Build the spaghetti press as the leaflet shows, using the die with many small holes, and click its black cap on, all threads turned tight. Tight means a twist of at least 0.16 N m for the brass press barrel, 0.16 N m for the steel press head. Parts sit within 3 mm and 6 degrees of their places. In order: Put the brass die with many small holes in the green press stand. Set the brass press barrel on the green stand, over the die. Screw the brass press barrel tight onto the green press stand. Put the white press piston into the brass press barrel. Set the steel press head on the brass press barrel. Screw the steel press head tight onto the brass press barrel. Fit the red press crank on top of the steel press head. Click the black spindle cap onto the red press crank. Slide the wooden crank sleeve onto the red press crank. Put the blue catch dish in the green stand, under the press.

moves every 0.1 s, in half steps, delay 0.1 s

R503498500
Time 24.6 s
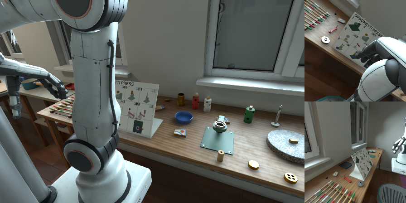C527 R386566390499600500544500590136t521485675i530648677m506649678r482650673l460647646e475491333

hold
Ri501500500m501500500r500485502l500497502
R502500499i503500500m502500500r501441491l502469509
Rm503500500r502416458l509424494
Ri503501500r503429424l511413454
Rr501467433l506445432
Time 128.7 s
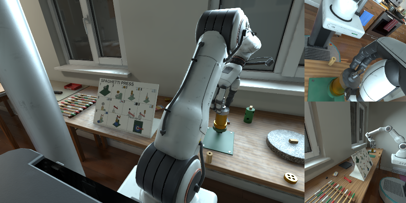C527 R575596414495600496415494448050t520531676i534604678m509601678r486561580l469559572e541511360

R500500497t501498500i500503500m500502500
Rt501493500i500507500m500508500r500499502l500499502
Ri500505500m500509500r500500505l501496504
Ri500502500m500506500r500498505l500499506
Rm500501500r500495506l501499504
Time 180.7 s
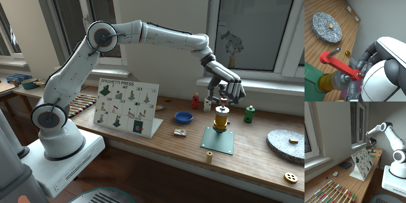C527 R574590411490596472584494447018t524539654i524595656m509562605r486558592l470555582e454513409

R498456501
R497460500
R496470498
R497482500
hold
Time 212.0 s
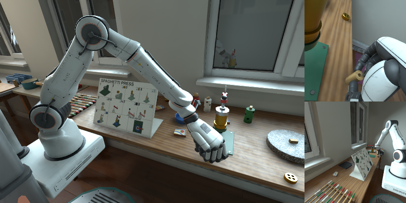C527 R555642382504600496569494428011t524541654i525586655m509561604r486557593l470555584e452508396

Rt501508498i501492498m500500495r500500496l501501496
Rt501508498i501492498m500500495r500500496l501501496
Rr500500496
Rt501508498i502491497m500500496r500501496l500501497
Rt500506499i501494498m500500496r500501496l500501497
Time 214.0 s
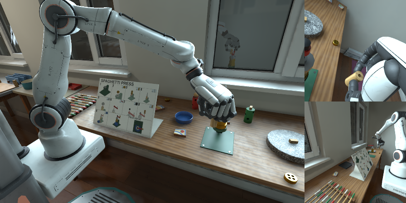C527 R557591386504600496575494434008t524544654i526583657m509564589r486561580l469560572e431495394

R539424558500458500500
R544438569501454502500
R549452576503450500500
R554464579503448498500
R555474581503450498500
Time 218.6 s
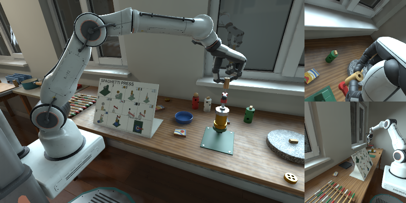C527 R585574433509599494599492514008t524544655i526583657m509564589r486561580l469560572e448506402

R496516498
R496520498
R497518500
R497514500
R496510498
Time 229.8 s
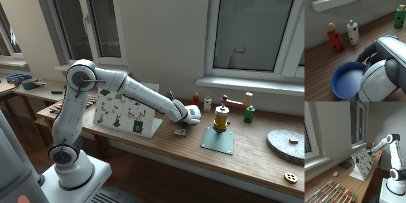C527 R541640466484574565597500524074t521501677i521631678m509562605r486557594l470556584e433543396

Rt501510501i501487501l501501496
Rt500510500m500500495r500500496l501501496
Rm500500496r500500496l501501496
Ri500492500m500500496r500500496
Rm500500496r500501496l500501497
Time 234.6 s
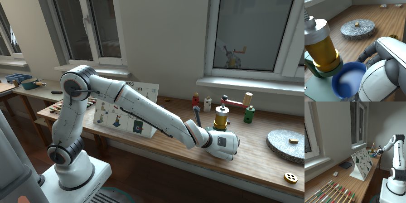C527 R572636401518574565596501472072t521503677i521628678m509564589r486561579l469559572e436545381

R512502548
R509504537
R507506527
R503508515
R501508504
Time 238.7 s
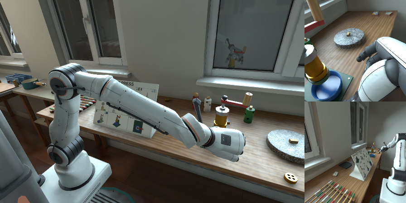C527 R567619384518574565596501471088t521492677i522641678m509562605r486558593l470556585e429542378

hold
R498498501
hold
hold
hold
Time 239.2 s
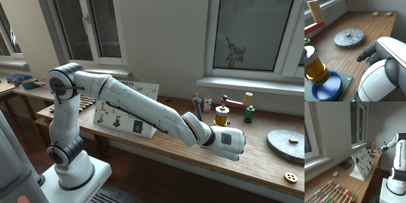C527 R567618384518574565596501472088t521492677i522641678m509562605r486558593l470556585e429542378

hold
hold
hold
hold
hold
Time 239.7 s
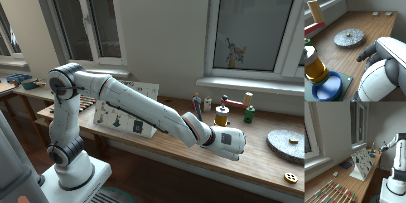C527 R567618384518574565596501472088t521492677i522641678m509562605r486558593l470556585e429542378

done
